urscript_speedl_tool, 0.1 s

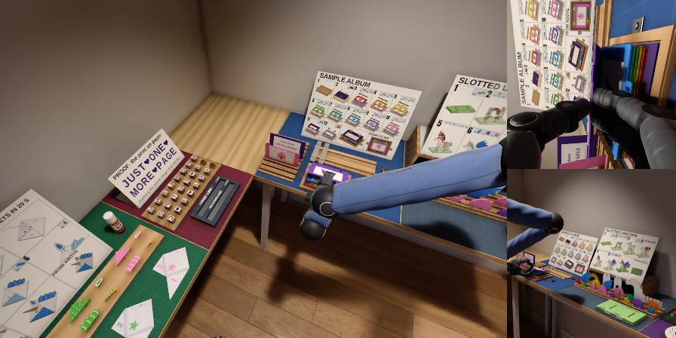R 278 733 588, 39 24 89, -10 97 -21, 0, tips 0 -12 176, 15 10 178, -15 11 178. Base. Camera 1588, 0 75 66, 100 0 0

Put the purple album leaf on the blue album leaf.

speedl(in_tool([0.000, 0.000, 0.000, 0.00, 0.00, 0.00]), a=5)
rq_move(247)
set_thumb([0.000, -0.016, 0.002])
set_index([0.000, 0.014, 0.003])
set_middle([0.000, 0.013, 0.001])
set_base([0.000, 0.000, 0.00])
